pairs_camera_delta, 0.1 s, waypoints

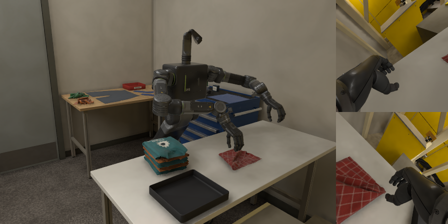R 353 186 1344, -1 96 29, 74 21 -64, 33, tips 15 23 125, 21 70 126, 4 71 126, -13 72 122, -27 73 109. L 673 50 1585, 9 98 16, -59 -7 81, 39, tips 14 -20 125, 21 -74 125, 4 -74 125, -12 -74 121, -28 -77 109. Base. Camera 1482, 2 -96 -29

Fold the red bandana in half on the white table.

R: position x=+0 y=+13 z=+1 rotation rx=+0.2 ry=+0.7 rz=+0.4 grip=-7 thumb thumb_x=+1 thumb_y=+6 thumb_z=-1 index index_x=+0 index_y=-3 index_z=-1 middle middle_x=+0 middle_y=-2 middle_z=-1 ring ring_x=+0 ring_y=-2 ring_z=+0 little little_x=+0 little_y=+0 little_z=+0 | L: position x=+0 y=+0 z=+0 rotation rx=+0.3 ry=-0.1 rz=+0.4 grip=+1 thumb thumb_x=+0 thumb_y=+0 thumb_z=+0 index index_x=+0 index_y=+1 index_z=+0 middle middle_x=+0 middle_y=+2 middle_z=+0 little little_x=+0 little_y=+0 little_z=+0 | base forward=+0 left=-1 turn_left=+0.0
